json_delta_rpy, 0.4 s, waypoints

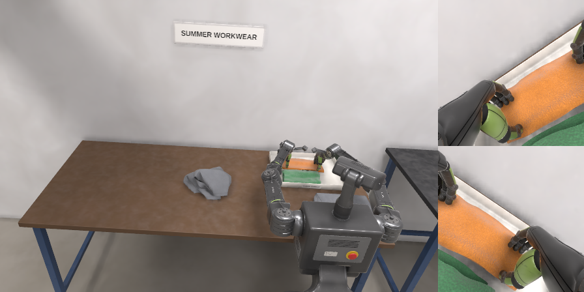R 731 -116 28, 6 9 -99, 100 -2 6, 49, tips 15 15 124, 21 79 125, 4 79 125, -13 79 122, -28 81 110. L 742 74 30, 6 -10 -99, -100 1 -6, 49, tips 15 -15 124, 21 -79 125, 4 -79 125, -12 -80 122, -28 -81 110. Base. Camera -948 496 1154, 85 0 -52, 3 -100 5

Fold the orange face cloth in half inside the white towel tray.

{"right": {"position": {"x": -0.6, "y": -0.7, "z": -2.3}, "grip": 0.50, "thumb": {"thumb_x": 0.0, "thumb_y": 1.0, "thumb_z": 0.0}, "index": {"index_x": 0.0, "index_y": -0.5, "index_z": 0.0}, "middle": {"middle_x": 0.1, "middle_y": -0.8, "middle_z": 0.0}, "ring": {"ring_x": 0.1, "ring_y": -0.5, "ring_z": 0.0}, "little": {"little_x": 0.1, "little_y": 0.2, "little_z": 0.0}}, "left": {"position": {"x": -1.1, "y": 0.1, "z": -3.3}, "thumb": {"thumb_x": 0.0, "thumb_y": -1.0, "thumb_z": 0.0}, "index": {"index_x": -0.1, "index_y": 0.5, "index_z": 0.0}, "middle": {"middle_x": 0.0, "middle_y": 0.1, "middle_z": 0.0}, "ring": {"ring_x": 0.0, "ring_y": -0.2, "ring_z": 0.0}, "little": {"little_x": 0.1, "little_y": -0.2, "little_z": 0.0}}, "base": {"forward": -0.1, "left": -0.1, "turn_left": 0.0}}
